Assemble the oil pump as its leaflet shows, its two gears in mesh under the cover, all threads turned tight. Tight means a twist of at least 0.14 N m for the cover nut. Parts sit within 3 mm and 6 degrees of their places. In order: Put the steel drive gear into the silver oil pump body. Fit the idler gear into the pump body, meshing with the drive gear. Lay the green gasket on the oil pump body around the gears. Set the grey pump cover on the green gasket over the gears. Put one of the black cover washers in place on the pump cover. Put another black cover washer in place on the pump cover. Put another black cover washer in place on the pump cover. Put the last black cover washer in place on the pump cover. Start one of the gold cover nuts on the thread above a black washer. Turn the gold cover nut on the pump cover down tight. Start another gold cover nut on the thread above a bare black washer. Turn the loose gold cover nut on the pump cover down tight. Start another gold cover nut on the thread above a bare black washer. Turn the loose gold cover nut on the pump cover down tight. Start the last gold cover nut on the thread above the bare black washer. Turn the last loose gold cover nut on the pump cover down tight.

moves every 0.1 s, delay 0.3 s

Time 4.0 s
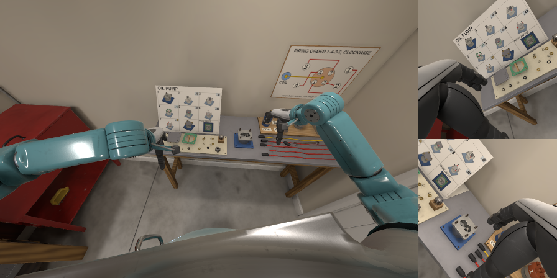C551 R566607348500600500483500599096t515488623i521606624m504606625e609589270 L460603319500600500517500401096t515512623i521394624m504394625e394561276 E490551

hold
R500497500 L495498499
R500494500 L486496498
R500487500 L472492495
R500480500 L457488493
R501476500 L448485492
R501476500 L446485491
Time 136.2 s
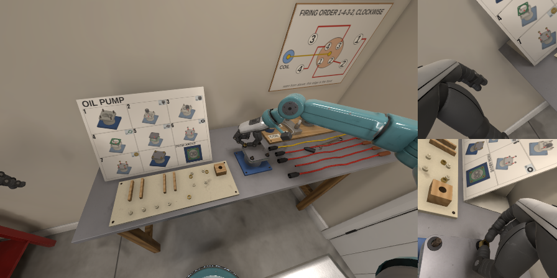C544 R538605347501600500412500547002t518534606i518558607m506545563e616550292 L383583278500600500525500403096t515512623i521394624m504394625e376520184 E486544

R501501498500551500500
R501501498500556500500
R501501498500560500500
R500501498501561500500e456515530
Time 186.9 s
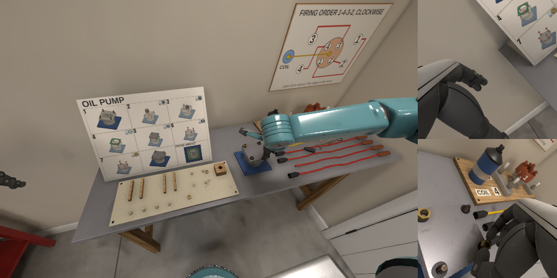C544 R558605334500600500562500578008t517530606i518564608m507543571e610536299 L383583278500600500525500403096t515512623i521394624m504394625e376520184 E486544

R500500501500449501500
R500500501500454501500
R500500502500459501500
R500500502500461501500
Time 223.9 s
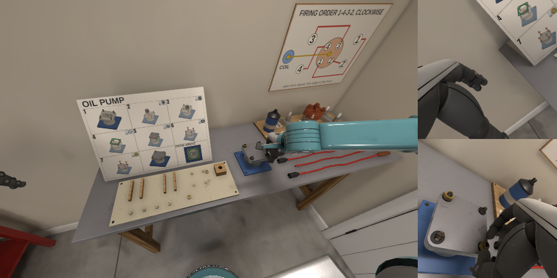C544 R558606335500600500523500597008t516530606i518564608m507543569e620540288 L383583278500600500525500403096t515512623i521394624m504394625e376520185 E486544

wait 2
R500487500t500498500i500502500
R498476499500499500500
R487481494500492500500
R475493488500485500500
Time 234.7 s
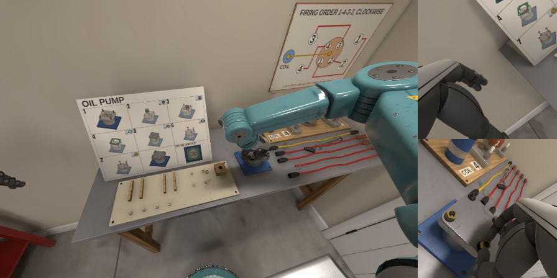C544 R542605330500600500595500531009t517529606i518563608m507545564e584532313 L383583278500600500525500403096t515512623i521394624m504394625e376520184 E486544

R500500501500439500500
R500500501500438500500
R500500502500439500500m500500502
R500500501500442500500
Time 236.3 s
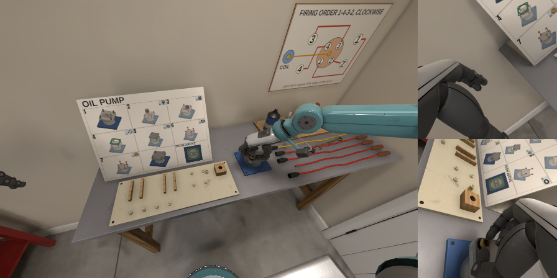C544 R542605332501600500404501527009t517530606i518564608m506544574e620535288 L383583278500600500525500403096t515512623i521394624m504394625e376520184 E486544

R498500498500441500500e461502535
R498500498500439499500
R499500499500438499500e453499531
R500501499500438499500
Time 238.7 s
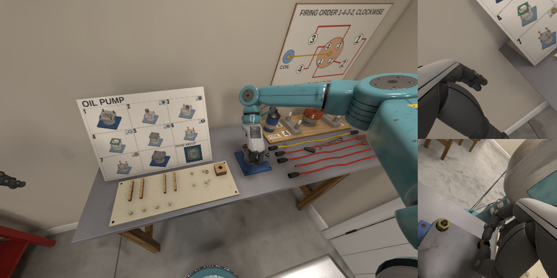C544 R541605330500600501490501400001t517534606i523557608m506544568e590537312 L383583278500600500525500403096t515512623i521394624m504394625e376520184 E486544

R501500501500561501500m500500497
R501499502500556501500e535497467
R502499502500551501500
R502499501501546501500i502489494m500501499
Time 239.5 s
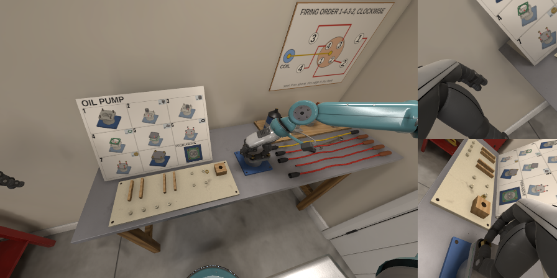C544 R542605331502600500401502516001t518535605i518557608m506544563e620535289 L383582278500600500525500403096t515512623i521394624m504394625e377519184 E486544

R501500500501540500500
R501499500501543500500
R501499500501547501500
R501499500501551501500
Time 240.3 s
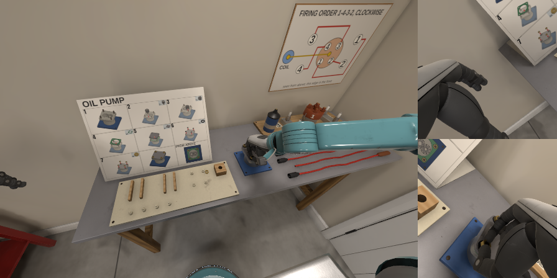C544 R542606331501600499480501598001t518535606i518557608m506545563e617540292 L383583278500600500525500403096t515512623i521394624m504394625e376520185 E486544

R500500499500562499500e447488529
R499500499500560499500t502508496i502491494e450473522
R500499499500542499500t501503499i501496498e466476512
R500499500500519499500t500499500i499500500
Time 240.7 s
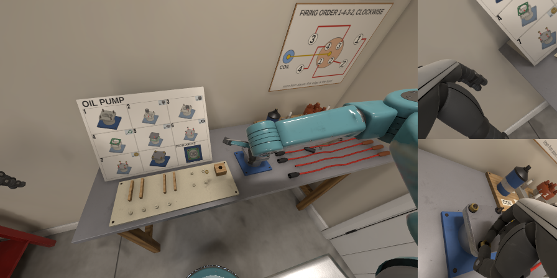C544 R542605330499600499561501579001t517535606i518557608m506545563e598541308 L383583278500600500525500403096t515512623i521394624m504394625e376520184 E486544

R501499500499505500500i500501500
Rt500498500i500501500
Rt500497500i500502499
Rt500495499i499504499
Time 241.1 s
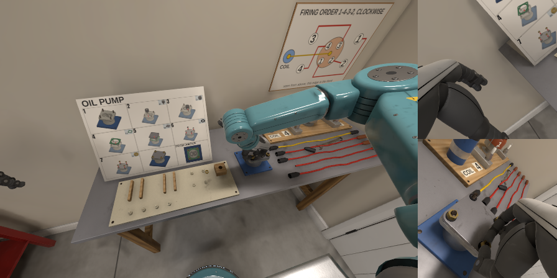C544 R542605330500600500595500531002t517534606i518558609m506545563e584533313 L383583278500600500525500403096t515512623i521394624m504394625e376519184 E486544

Rt500496500
R500500500500491500500t500499500i499504500m500499505
R500500501500468500500t501502501i500502500m500498507
R501500501500448500500t500502500m500499508e528490487
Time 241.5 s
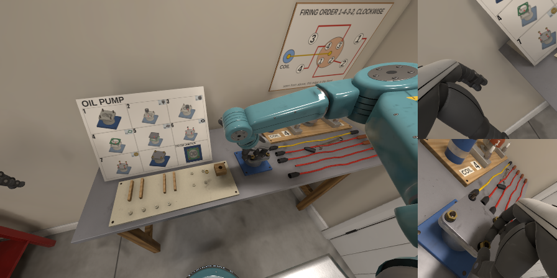C544 R542605330500600500595500530007t517530606i518560608m506545563e584533313 L383583278500600500525500403096t515512623i521394624m504394625e376519184 E486544

R501500501500440500500t500501500m500500506
R500500501500439500500m500501504
R500500501500439500500m500500502
R500500501500440501500m500500502
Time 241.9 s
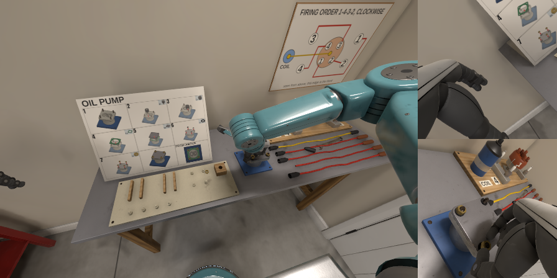C544 R542605330500600499576500565008t518530606i518564608m506543569e590531311 L383583278500600500525500403096t515512623i521394624m504394625e376519184 E486544

R500500501500443501500
R500500501500446501500
R500500501500453500500
R500499501500460501500
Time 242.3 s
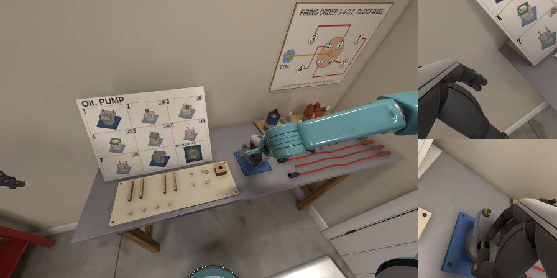C544 R542605331501600499498501600008t517530606i518564608m506543573e611531297 L383583278500600500525500403096t515512623i521394624m504394625e376519184 E486544

R499500501500464501500e504494494
R499500502500465500500e500495500
R500500502500465500500e499503502
R500500501500465500500e497510505
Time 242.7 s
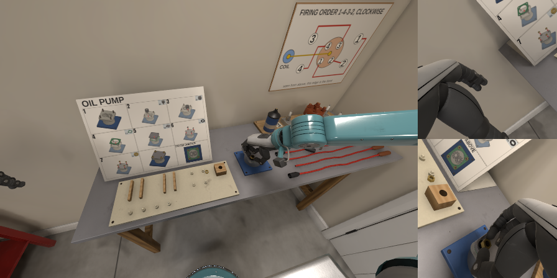C544 R542605331501600499430501572008t517530606i518564608m506543574e622533285 L383583278500600500525500403096t515512623i521394624m504394625e376519184 E486544

R499500500500465500500
R498500499500460500500
R498500499500455500500
R498500499500450501500
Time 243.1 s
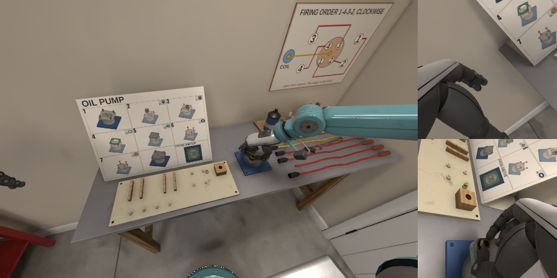C544 R542605331501600500407501536008t517530606i518564608m506543574e621534286 L383583278500600500525500403096t515512623i521394624m504394625e376519184 E486544

R498500499500445500500e467503532
R498500499500440500500
R499500498500438500500e456501533
R500500498500438500500
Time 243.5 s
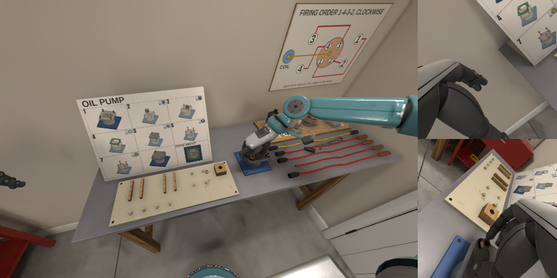C544 R541605331501600500403501475008t517530606i518564608m506543574e614537295 L383583278500600500525500403096t515512623i521394624m504394625e376520184 E486544

R500500499500439499500e455497524
R500500499501439499500
R501500499501438499500e464494514
R502500499501438499500
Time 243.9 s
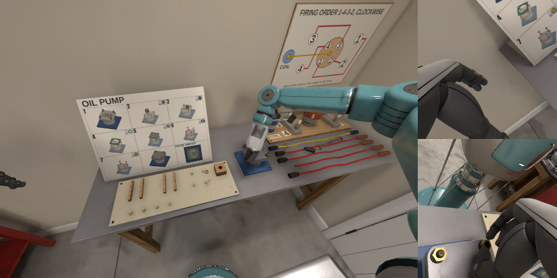C544 R541605330499600500457500410008t517530606i518564608m506543574e597538308 L383583278500600500525500403096t515512623i521394624m504394625e376520184 E486544

R502500500501438499500e479492506
R501500500500450499500t500505500i500495500
R501500499500473499500
Ri500495500
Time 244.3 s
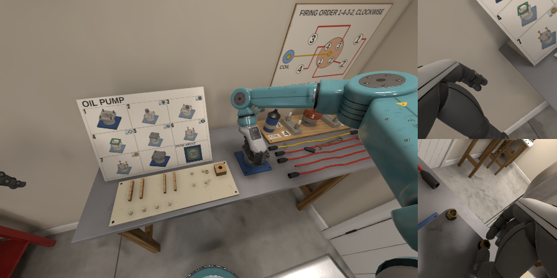C544 R541605330499600500543500410008t517530606i518564608m506543574e582536314 L383583278500600500525500403096t515512623i521394624m504394625e376520184 E486544

Rt500497500i501495500
Ri501495500
Rt500500499i500498499
R499500501500511500500t501506498i501495497m500500498
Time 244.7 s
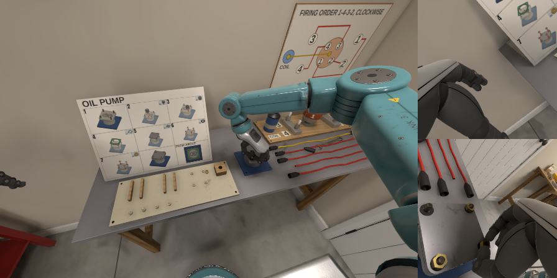C544 R541605330500600500579500438003t517533607i518559608m506543574e579534315 L383583278500600500525500403096t515512623i521394624m504394625e376520184 E486544

R499500501500534500500t501510496i501492494m500500497e505502499
R499500501500553501500t501510495i502490493m500500497
R499500502500561500500t501510495i502488493m500500497
R499500502500562500500t501511495m500500497e529505490
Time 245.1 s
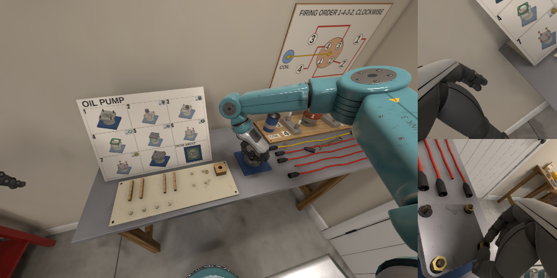C544 R541605330500600500571500429002t517533606i519557608m506543573e580535315 L383583278500600500525500403096t515512623i521394624m504394625e376520185 E486544

R500500502500562500500m500500497
R500501502500562500500m500500497e541500480
R501501502500562500500
R501501502500562500500m500500497
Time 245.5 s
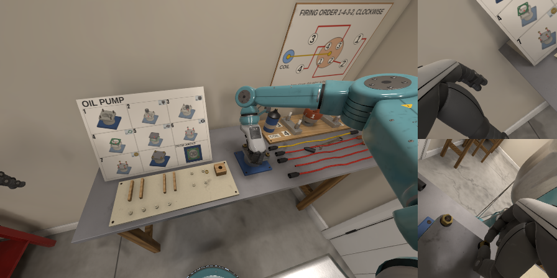C544 R541605330500600500504500400001t517534606i518557608m506543570e587537313 L383583278500600500525500403096t515512623i521394624m504394625e376520184 E486544

R502501502500562500500e544497466
R502501502500559501500m500500497
R502501501500554501500
R503501501500550500500
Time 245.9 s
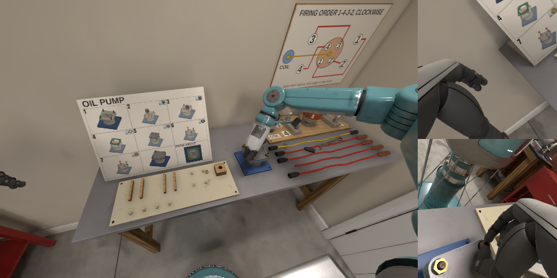C544 R541605331501600501425501433001t517534606i518557608m506543566e605538303 L383583278500600500525500403096t515512623i521394624m504394625e376520185 E486544

R502501501500545500500m500501499
R502501500501540501500
R502501499501538501500
R502501499500538500500e506511491
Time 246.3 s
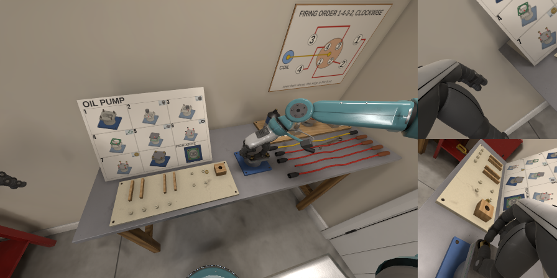C544 R541605332501600500400501506001t518534606i518558608m506543564e618536291 L383583279500600500525500403096t515512623i521394624m504394625e376520185 E486544

R502501499500539500500
R502501499500541500500
R501500499500544500500
R501500499500549501500
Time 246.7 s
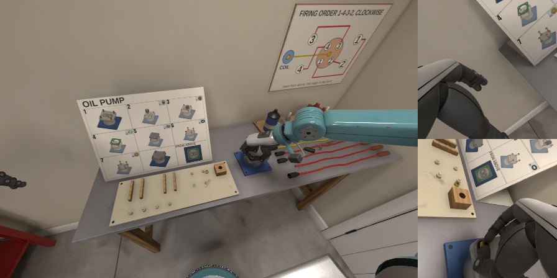C544 R542605331501600500423501564002t518534606i518558608m506544563e623539285 L383583278500600500525500403096t515512623i521394624m504394625e376520185 E486544

R501500499501553500500e471500534
R501500499501557500500
R500500499500560500500e450501543
R500500499500562500500
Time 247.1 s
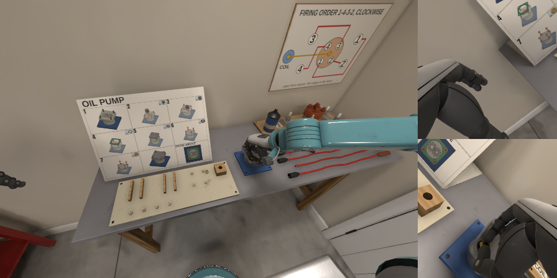C544 R542605331500600499469501595002t518534606i518557609m506544563e619540290 L383583278500600500525500403096t515512623i521394624m504394625e376520184 E486544

R499500498500562500500e448499532
R499501498500561499500e449483526
R499500499500554499500t501507496i502492495e456473518
R499500500500533499500t500502499i500498499
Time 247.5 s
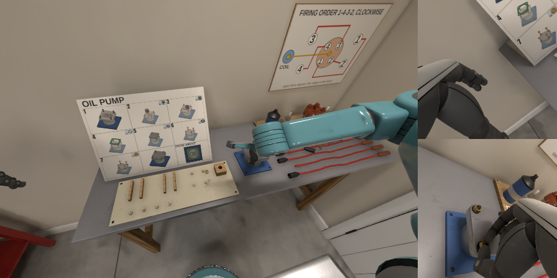C544 R542605330500600499560501580002t517534606i518557609m506544563e596540309 L383583278500600500525500403096t515512623i521394624m504394625e376520184 E486544

Rt500499500i500501500
Rt500498500i499501500
Rt501497501i500502500
Rt501497501i500503500
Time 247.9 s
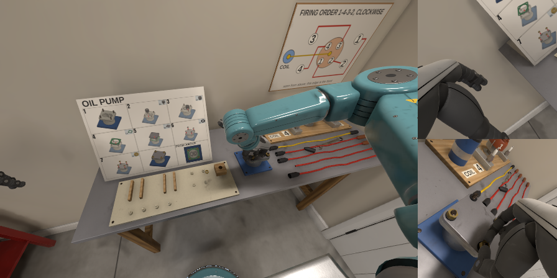C544 R542605330501600500595499532002t517534606i519557609m506544563e585534313 L383583278500600500525500403096t515512623i521394624m504394625e376519184 E486544

Rt500496500i500504500
Rt500498499i499504499m500499504
R500500500500491501500t500500499m500500506e504495498
R501500500500468501500m500500506
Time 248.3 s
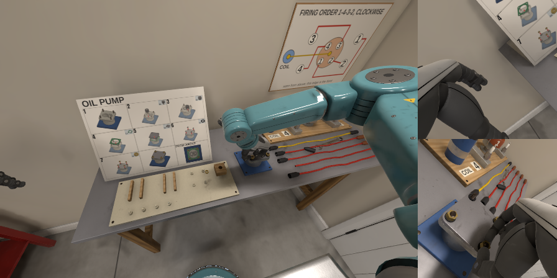C544 R542605330500600500595500530006t518531607i518560609m506544563e584534313 L383583278500600500525500403096t515512623i521394624m504394625e376519184 E486544

R501500501500448500500t500501500m500500506e529489487
R501500501500440500500m500500505
R500500501500439500500m500500502e547494473
R500500500500439500500m500500502e554505464
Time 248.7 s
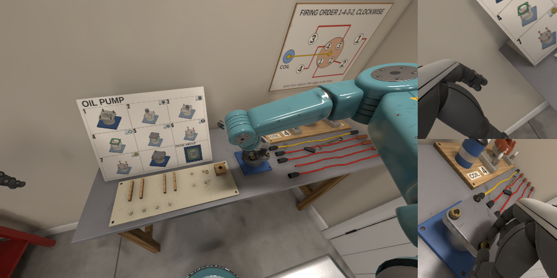C544 R542605330500600500588500548009t518529606i518564608m506544568e587532312 L383583278500600500525500403096t515512623i521394624m504394625e376519184 E486544

R500500501500439500500m500500502
R500500501500442500500
R500500501500446501500
R500500501500454501500
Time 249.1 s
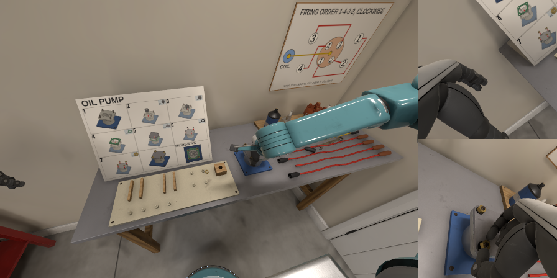C544 R542605330501600499509501600009t518530606i518564608m506543573e611532297 L383582278500600500525500403096t515512623i521394624m504394625e376519184 E486544

R500499502500460501500
R499500501499463500500e504494495
R499500502500464500500
R500500502500465500500e498504502
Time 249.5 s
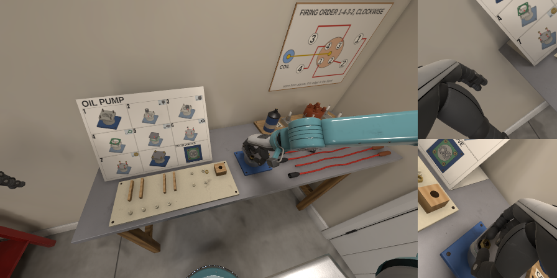C544 R542605331501600500446501584009t518530606i518564608m506544574e621534287 L383583278500600500525500403096t515512623i521394624m504394625e376519184 E486544

R500500501500466500500
R499500499500465500500
R498500500500460500500
R498500499500455501500
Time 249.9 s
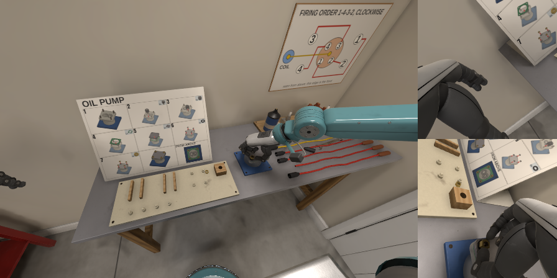C544 R542605332501600500411501546009t518530606i518564608m506544574e621534286 L383583278500600500525500403096t515512623i521394624m504394625e376520185 E486544

R498500499500450501500
R499500499500444500500
R498500499500440500500e459502535
R498500498500438500500
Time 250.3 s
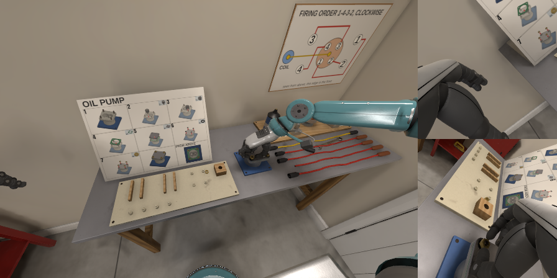C544 R541606332501600500400501492009t518530606i518564608m506544574e616536292 L383583278500600500525500403096t515512623i521394624m504394625e376520185 E486544

R499500498500438500500
R501500498500438499500e457498523
R501500499501438499500
R501500500501438499500e464493514
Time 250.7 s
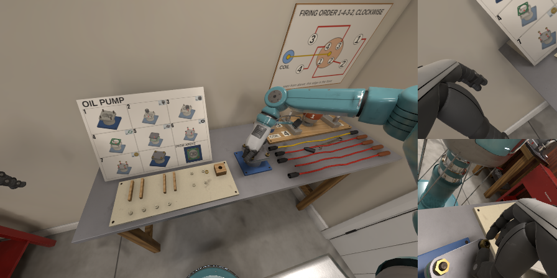C544 R541605331499600500439500421009t518530606i518564608m506544574e601538305 L383583278500600500525500403096t515512623i521394624m504394625e376520184 E486544

R502500500501438499500
R502500499501438499500e478490506
R501500499501450499500t500505500i501495500
R501500500500473499500
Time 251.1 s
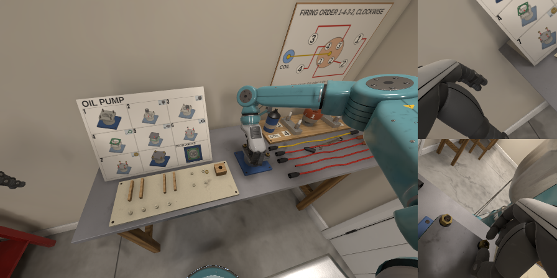C544 R541605330499600500534500406009t518530606i518564608m506544574e582536314 L383583278500600500525500403096t515512623i521394624m504394625e376519184 E486544

Ri501495500
R500500500500499500500t500499500i500495500
R500500500t500497500i500495500
Rt500500499i500498499
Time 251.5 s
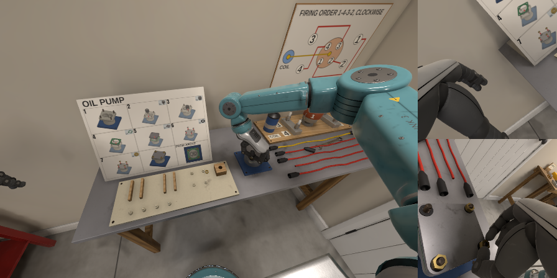C544 R541605330500600500580500440003t517533606i518560608m506544574e579534315 L383583278500600500525500403096t515512623i521394624m504394625e376520185 E486544

R500501501500512500500t501505497i501495496m500500498
R499501501500535500500t501510496i502492494m500500497
R498500501500553500500t501510496i502490494m500500497e514507496
R499500501500561500500t501510495i502488493m500500497
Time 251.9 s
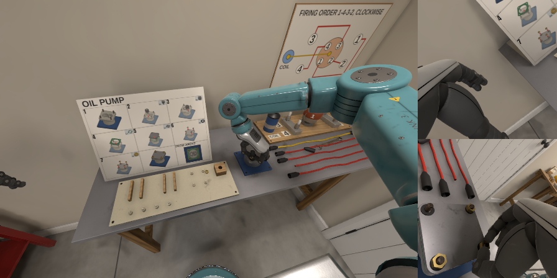C544 R541605330500600500580500440003t517532606i518557609m506544574e579534315 L383583278500600500525500403096t515512623i521394624m504394625e376520185 E486544

R499500502500562500500m500500497e529504490
R499501502500562500500t501510495m500500497
R500501502500562500500m500500497e540500481
R500500502500562501500
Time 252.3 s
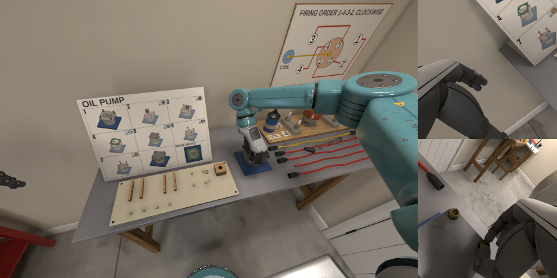C544 R541605330500600500527500404002t518534606i518558608m506544571e584537314 L383583278500600500525500403096t515512623i521394624m504394625e376520185 E486544

R501500502500562500500m500500497
R501501502500562500500e545499466
R502501502501559500500m500500497
R502500501501553501500e533495467
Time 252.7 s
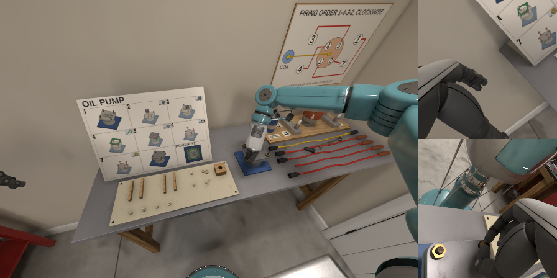C544 R541605331500600500442500418002t518534606i518558608m507544567e600538306 L383583278500600500525500403096t515512623i521394624m504394625e376520185 E486544

R502501501500549501500
R502501501500545500500m500501499
R502501500500540500500
R501501500500537501500e510507486
